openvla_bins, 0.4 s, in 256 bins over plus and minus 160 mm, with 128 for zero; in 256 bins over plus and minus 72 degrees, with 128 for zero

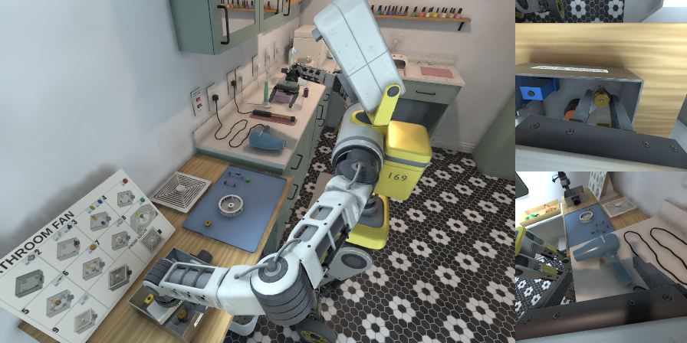R 119 -362 1255, -43 89 -16, -85 -34 41, 110. L -209 391 659, 0 77 64, -58 52 -62, 32. Base. Camera 773, 0 -76 -64

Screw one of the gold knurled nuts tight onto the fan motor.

128 128 128 128 128 128 255 128 128 128 128 128 128 42 128 128 128
